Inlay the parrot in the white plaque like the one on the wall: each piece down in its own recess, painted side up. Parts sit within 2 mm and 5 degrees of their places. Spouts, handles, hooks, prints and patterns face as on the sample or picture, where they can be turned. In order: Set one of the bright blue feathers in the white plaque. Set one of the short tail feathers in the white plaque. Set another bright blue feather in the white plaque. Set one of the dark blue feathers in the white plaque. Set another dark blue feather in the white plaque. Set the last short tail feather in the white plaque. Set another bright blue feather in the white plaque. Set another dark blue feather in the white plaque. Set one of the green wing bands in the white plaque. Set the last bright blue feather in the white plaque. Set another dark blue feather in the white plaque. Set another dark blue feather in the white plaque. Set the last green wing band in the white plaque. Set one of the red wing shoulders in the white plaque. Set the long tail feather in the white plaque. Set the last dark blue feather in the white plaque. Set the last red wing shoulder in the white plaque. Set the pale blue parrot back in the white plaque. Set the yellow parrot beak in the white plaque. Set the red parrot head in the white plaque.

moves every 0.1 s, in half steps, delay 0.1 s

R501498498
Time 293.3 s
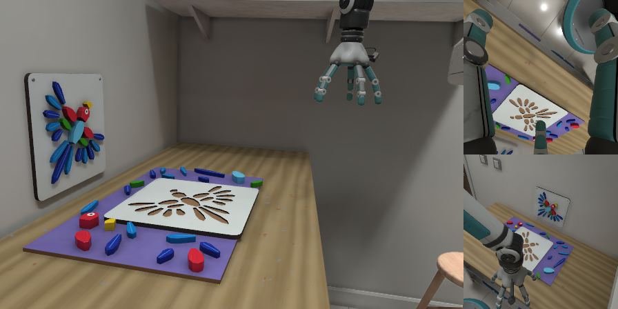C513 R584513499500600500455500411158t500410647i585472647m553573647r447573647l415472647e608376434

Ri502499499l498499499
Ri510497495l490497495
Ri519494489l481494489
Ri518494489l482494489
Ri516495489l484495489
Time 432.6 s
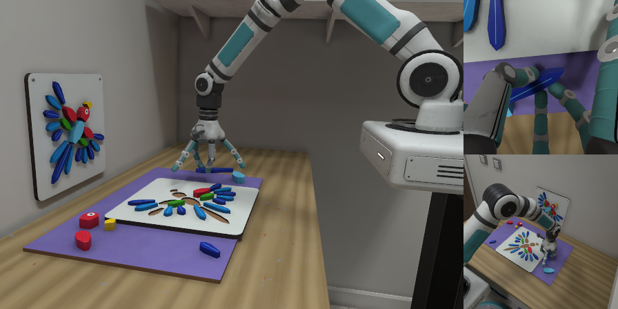C513 R488571508500600501459499591020t500482647i606465635m510515647r489515647l394465634e551439473

R525498379498404499500
R525498379498404499500
R525498379500406500500
R525498379500406500500
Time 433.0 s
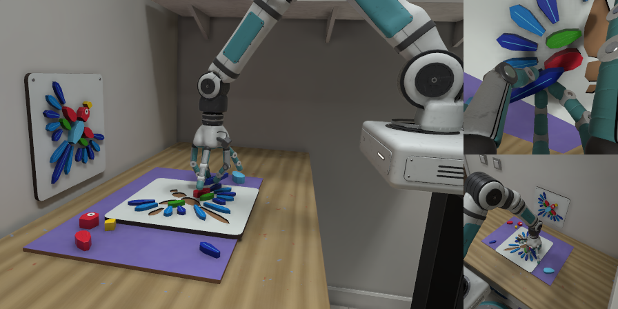C513 R492571481500600500409500541020t500482647i606465635m510515647r489515647l394465635e554431460

R525500379498404499500i502499498m501498499r500497499
R524502381498404499500
R524506386498408499500
R522512400498420499500
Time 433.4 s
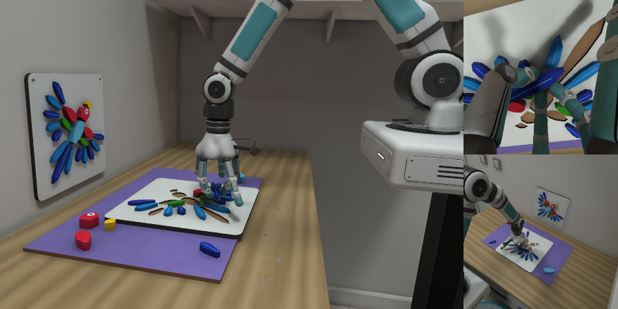C513 R497572455500600501405500470021t500482647i605465636m511515647r489515647l394465635e556427448

R519520421498436499500
R512520450498460499500
R506514477497480501500
hold
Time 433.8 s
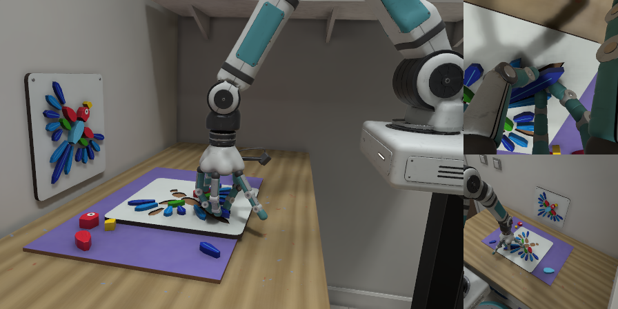C513 R500576440501600501425501434021t500482647i605465636m511515646r489515647l394465635e555427439

hold
R502498501
R502498501500500500500
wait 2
R502500501
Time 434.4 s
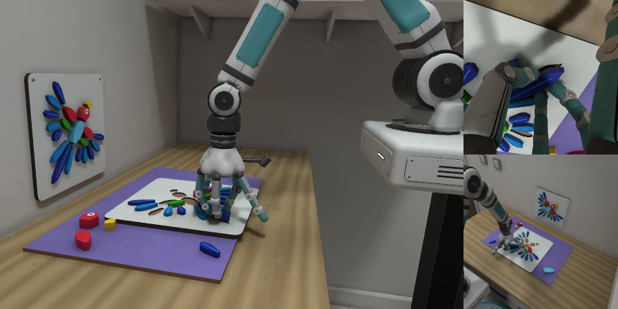C513 R500576439500600500426500433021t500482647i605465636m511515646r489515647l394465635e555428439

R502504501
R502506501
R502506501500498500500
R502506501
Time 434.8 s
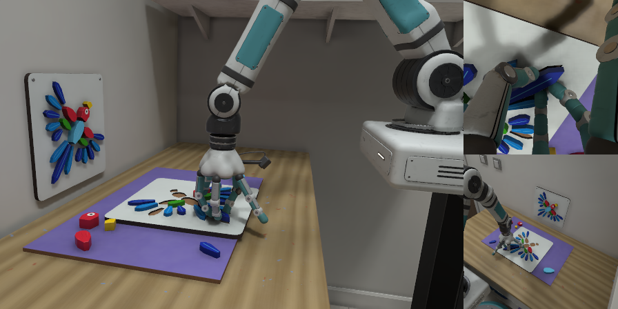C513 R500578439500600500426500433021t500482647i605465636m511515646r489515647l394465635e554428439

R501504503i503499498m500499500r500498500
Rt500501500i501500499r500499500
Rt500499500i499500500m500501500r500501500
Ri499500501r499501500
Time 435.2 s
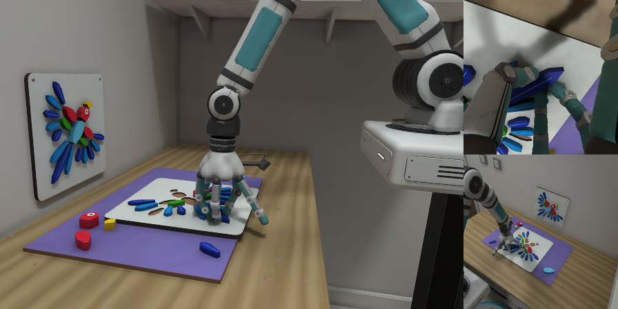C513 R500579439500600500426500432021t500482648i606465635m511515647r489515647l394465635e553429439

Rt500499500i497501502m501501500
Rt500499500r499501500
Ri499500501m501501500
Rt500499500i502499499
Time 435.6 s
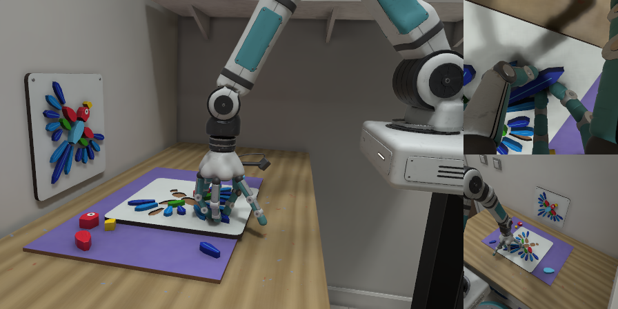C513 R500579439500600500426500433024t500481648i603466637m512516647r488516647l394465635e553429439

Rm500499500
Rm500499500
R503498499
hold
Ri501500499
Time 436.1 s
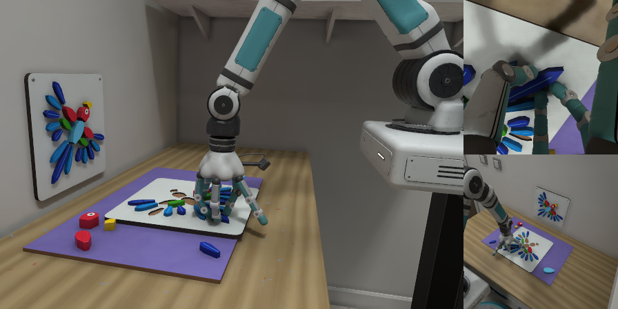C513 R500579439500600500426500432024t500480647i605465636m512516647r488517647l394465635e553429439

Ri504499496l496499497
Rt500500499i505499496l495499496
Ri508498493l495499496
Rm500501500l496499497
R503500503i504499497
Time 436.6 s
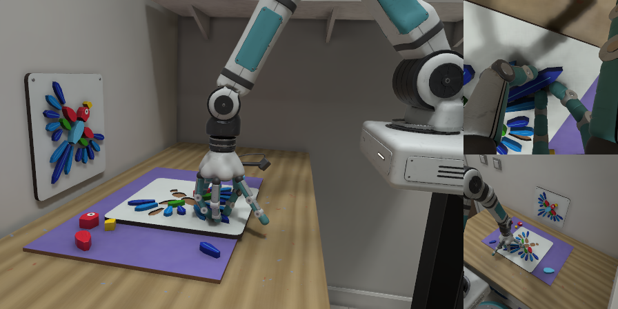C513 R500579439500600500426500432024t500480647i608465633m512516647r488517647l390464631e553429439

Ri504499496
hold
Rr500499500
hold
